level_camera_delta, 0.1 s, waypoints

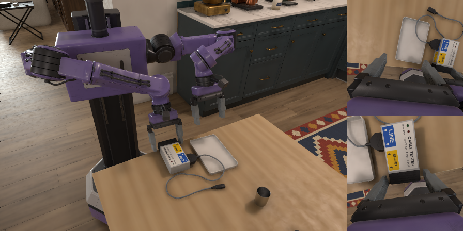R -21 612 649, 14 93 -34, -92 -1 -40, 94. L 132 529 696, 15 93 -34, -92 1 -40, 94. Camera 1454, 0 60 80, 100 0 0

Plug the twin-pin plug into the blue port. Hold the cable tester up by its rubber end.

R500500500500500500500 L500500501500500500500
